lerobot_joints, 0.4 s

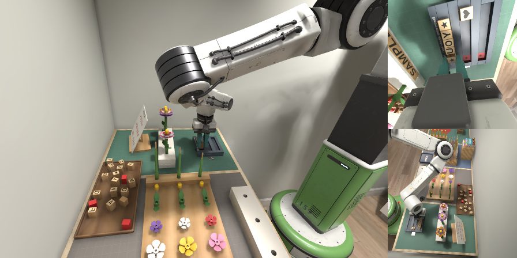R joints 4 73 134 126 132 68 137, 483 -296 48, 0 0 -100, -98 20 0, 19. Torso joints 569. Base. Camera 798 305 508, -35 -79 -49, -93 36 8
{"j1.pos": 3.9, "j2.pos": 73.1, "j3.pos": 134.2, "j4.pos": 125.8, "j5.pos": 132.3, "j6.pos": 68.0, "j7.pos": 136.6, "grip.pos": 20, "t1.pos": 569.4, "forward.pos": 0.0, "left.pos": 0.0, "turn_left.pos": 0.0}

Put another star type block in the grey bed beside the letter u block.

{"j1.pos": 4.6, "j2.pos": 72.4, "j3.pos": 134.3, "j4.pos": 124.4, "j5.pos": 132.5, "j6.pos": 67.6, "j7.pos": 136.7, "grip.pos": 14, "t1.pos": 569.4, "forward.pos": 0.0, "left.pos": 0.0, "turn_left.pos": 0.0}
